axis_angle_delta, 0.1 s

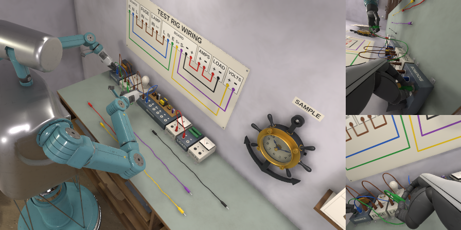R 530 64 148, 29 82 -50, 94 -34 0, 1, tips 18 35 106, 19 57 108, 7 45 64. L 627 350 67, 53 -3 -85, 0 100 -3, 0, tips 9 -36 123, 16 -55 125, 7 -45 63. Base. Camera -82 -793 1136, 52 44 -73, 74 -65 13

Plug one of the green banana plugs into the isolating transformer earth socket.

right position: 0.1 0.1 -0.1; rotation: -0.58 0.81 0.04 0.1; gripper: 0.0; thumb: 0.0 0.4 -0.2; index: 0.0 -0.3 -0.2; middle: 0.0 0.0 0.1
left position: -0.3 0.4 -1.2; rotation: 0.57 0.82 -0.03 1.0; thumb: 0.7 -1.9 -0.7; index: 0.4 2.2 -1.0; middle: 0.0 0.0 0.0
base: 0.0 0.0 0.0
